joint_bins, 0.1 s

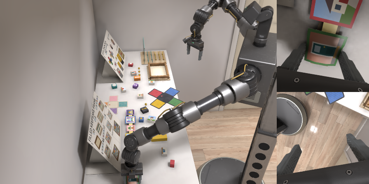R joints 120 38 -116 126 -71 15 113, 439 -261 312, 0 0 -100, 88 -48 0, 95. L joints 75 49 -128 42 -46 26 -147, 503 645 19, 0 0 -100, -90 -44 0, 68. Torso joints 828. Base. Camera 70 1481 1321, 33 -73 -60, -92 -40 -2

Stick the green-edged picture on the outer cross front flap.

128 128 128 128 128 128 128 221 128 128 128 128 128 128 128 155 128 128 128 128
